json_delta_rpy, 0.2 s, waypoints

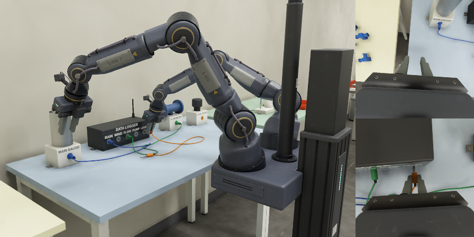R 691 -21 811, 39 -1 -92, 0 -100 1, 12. L 466 562 979, 47 1 -88, 0 -100 -1, 30. Base. Camera -493 1116 1259, 64 -73 -23, -75 -66 -1

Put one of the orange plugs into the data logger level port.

{"right": {"position": {"x": 10.7, "y": 0.2, "z": 0.1}, "rotation": {"roll": 0.4, "pitch": -0.7, "yaw": 0.5}, "grip": 0.00}, "left": {"position": {"x": 0.7, "y": 0.0, "z": -0.4}, "rotation": {"roll": 0.1, "pitch": 0.0, "yaw": 0.0}}, "base": {"forward": -0.1, "left": 0.0, "turn_left": 0.0}}
